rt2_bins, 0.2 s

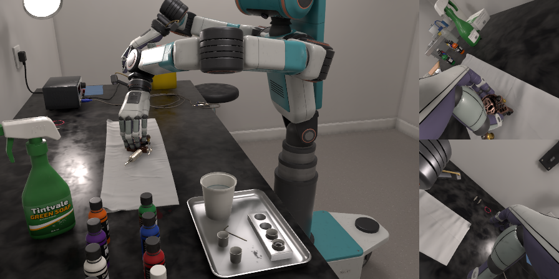R 548 -85 168, 5 0 -100, 100 0 5, 93, tips 15 -10 122, 21 104 119, 3 105 123, -13 105 119, -29 101 99. L 604 177 29, 0 1 -100, -35 -94 -1, 38, tips 17 -17 122, 21 -68 123, 4 -72 124, -13 -75 119, -27 -66 108. Camera 603 1157 430, -20 -90 -39, -97 22 0

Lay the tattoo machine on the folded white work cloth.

0 128 128 128 128 128 128 1 128 128 128 128 128 128 128 128 128 128 128 128 128 128 128 128 128 128 128 128 128 147 129 135 130 128 124 129 128 124 129 128 127 128 128 127 128
